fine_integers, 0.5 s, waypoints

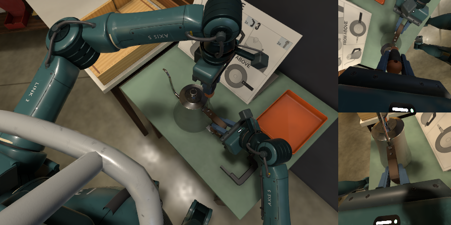R 437 -80 122, 32 72 -61, 92 -40 0, 22. L 459 -31 312, 0 1 -100, -98 19 0, 31. Base. Camera 181 -96 782, 32 26 -91, 42 -90 -11
43661,-8016,12224,-20546,-13450,-10129,2152,45923,-3091,31230,-19903,24249,46,3137,0,0,0

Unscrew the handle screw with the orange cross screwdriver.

43656,-8019,12219,-20550,-13453,-10129,0,46087,-3288,31287,-2968,31299,98,4,-6,8,1
